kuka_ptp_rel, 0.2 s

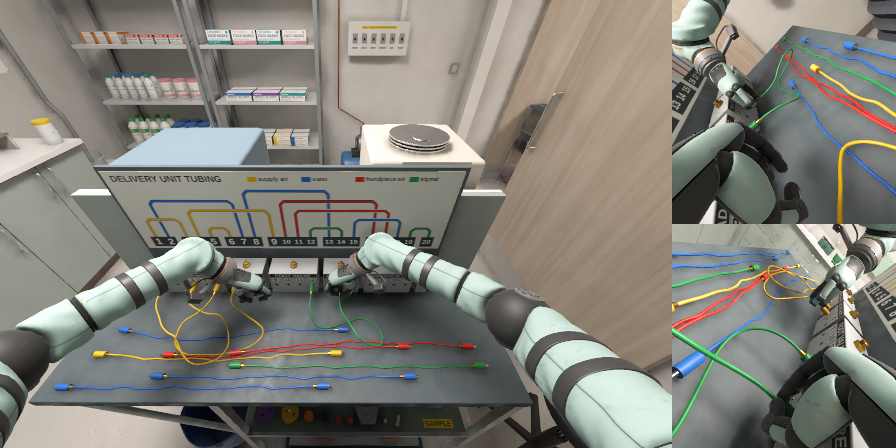R joints 58 23 -61 61 108 -64 -37, 503 -8 41, 1 0 -100, 5 100 0, 0, tips 18 31 90, 16 44 92, 5 38 53. L joints 43 52 -50 81 118 -70 -42, 471 214 61, -1 0 -100, -14 99 0, 6, tips 15 -26 91, 15 -53 92, 5 -36 62. Torso joints 360. Base. Head 0 38. Camera 91 2 642, 77 0 -64, 0 -100 0

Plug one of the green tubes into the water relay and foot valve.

R: PTP_REL {A1 -0.02, A2 0.05, A3 -0.02, A4 0.13, A5 -0.05, A6 0.03, A7 0.08}
L: PTP_REL {A1 -0.03, A2 0.05, A3 0.01, A4 0.09, A5 -0.02, A6 0.03, A7 0.03}
L: GRIP(6.6)
SET_base({forward -0.4, left 0.0, turn_left 0.00})
